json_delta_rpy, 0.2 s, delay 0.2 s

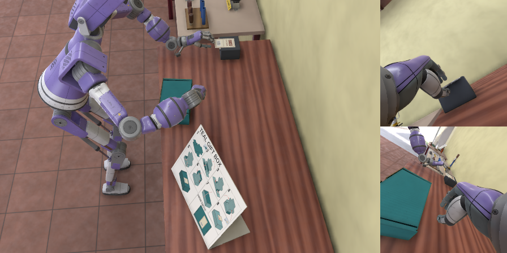R 536 -170 923, 7 20 -98, 33 92 21, 24, tips 15 27 124, 21 66 126, 4 66 125, -13 67 122. L 661 308 860, 88 -5 -47, -47 2 -88, 23, tips 15 -28 124, 21 -66 125, 4 -66 126, -13 -67 121. Base. Camera 421 -1482 2399, 4 62 -79, 100 -8 -2

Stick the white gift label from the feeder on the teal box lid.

{"left": {"position": {"x": 3.5, "y": -0.4, "z": -0.3}, "rotation": {"roll": -0.1, "pitch": -0.2, "yaw": 0.3}, "grip": 0.25}}
